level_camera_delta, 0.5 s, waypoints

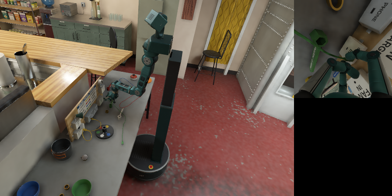R -325 1192 1470, -66 74 13, -73 -67 15, 24, tips 0 29 106, 13 8 137, -13 8 137. Base. Camera 1269, 5 61 79, 100 -8 0

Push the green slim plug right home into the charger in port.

R504535498494499467485t500500499i492496495m507495495
